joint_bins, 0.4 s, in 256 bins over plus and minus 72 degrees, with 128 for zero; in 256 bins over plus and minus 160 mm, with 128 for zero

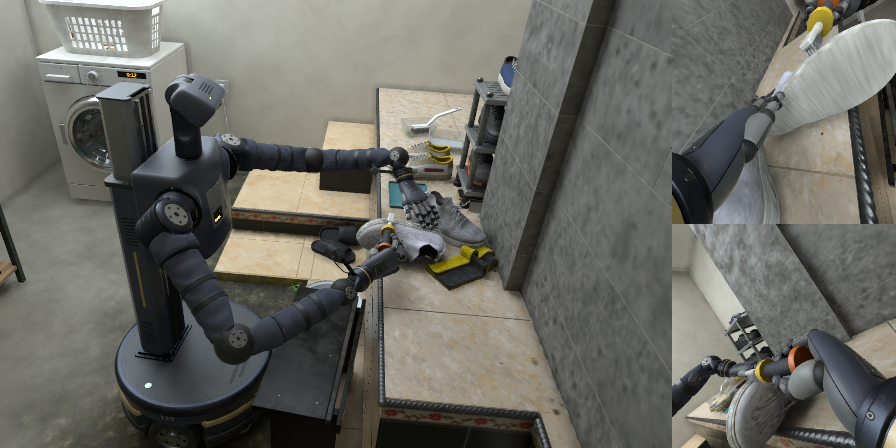R joints 48 33 -59 91 23 10 102, 610 17 782, 5 100 -4, 90 -3 43, 11, tips 16 33 124, 25 64 126, 6 54 123, -10 43 56, -22 41 51. L joints 68 40 -49 64 95 -69 -44, 678 243 717, 11 -16 -98, -54 82 -19, 29, tips 56 -104 74, 26 -143 97, 4 -152 104, -18 -145 97, -40 -123 85. Torso joints 400. Base. Camera 588 -1182 1564, -9 85 -53, 99 14 6

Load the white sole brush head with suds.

124 127 131 129 127 129 125 0 128 128 128 128 128 128 128 128 128 128 128 128 128 128 128 128 128 128 128 128 128 128 37 128 128 128 128 128 127 128 127 126 128 128 128 128 128 128 128 128 128 128
